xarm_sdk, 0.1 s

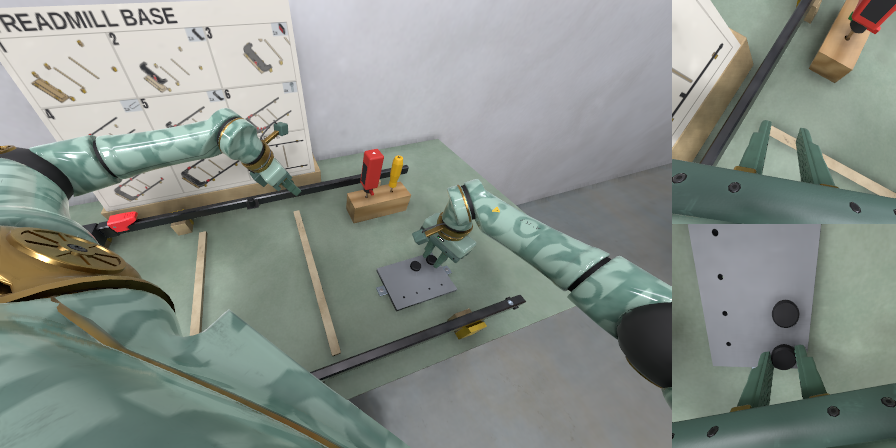R 549 -11 35, 0 0 -100, 42 91 0, 26. L 482 393 148, 45 -18 -87, -40 -92 -2, 30. Base. Head 32 50. Camera 146 41 552, 54 34 -77, 53 -85 0
right.set_servo_cartesian([549.0, -10.8, 35.0, -180.0, 0.1, 154.9])
right.set_gripper_position(203)
left.set_servo_cartesian([482.5, 393.2, 147.7, -178.8, -29.2, -23.9])
left.set_gripper_position(234)
base.move(0.0, 0.0, 0.0)
head.move(32.1, 50.0)

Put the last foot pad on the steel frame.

right.set_servo_cartesian([548.3, -14.1, 47.9, -180.0, 0.1, 154.9])
right.set_gripper_position(0)
left.set_servo_cartesian([486.6, 344.4, 136.4, -177.2, -25.4, -32.5])
head.move(32.0, 50.0)
